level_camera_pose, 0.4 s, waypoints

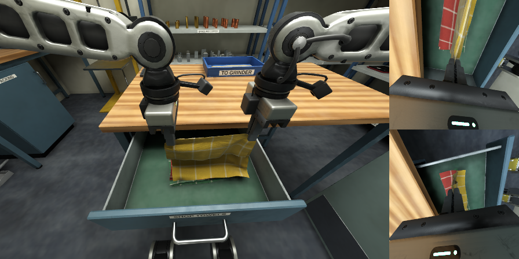R 149 242 238, 0 100 -1, 7 -1 -100, 3. L -61 246 226, 0 100 -1, 3 -1 -100, 3. Base. Head -3 43. Camera 1116, 0 68 73, 100 0 0
R537561310500600499507499400003 L485561307500600499503499400003 B500500500 E500500

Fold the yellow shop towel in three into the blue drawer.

R537567316500600499507499400003 L485568313500600499503499400001 E501500
